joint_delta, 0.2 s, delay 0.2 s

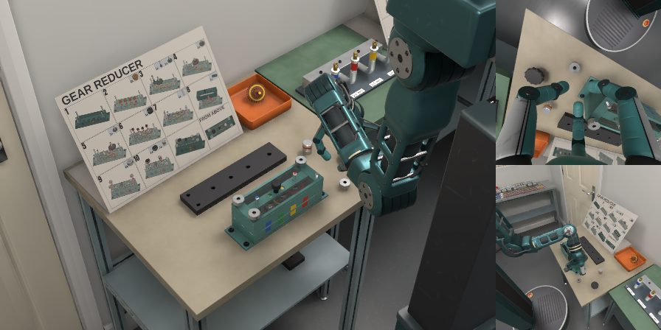R joints 9 1 104 -38 -92 -111, 389 -116 100, 0 1 -100, -12 99 1, 36, tips 0 -26 152, 23 13 152, -23 13 152. Torso joints 824. Base. Camera -499 666 1243, 61 -36 -71, -53 -85 -1

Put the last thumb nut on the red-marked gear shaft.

R553458430547708399501t500500500i501500500m500500500 B500500500
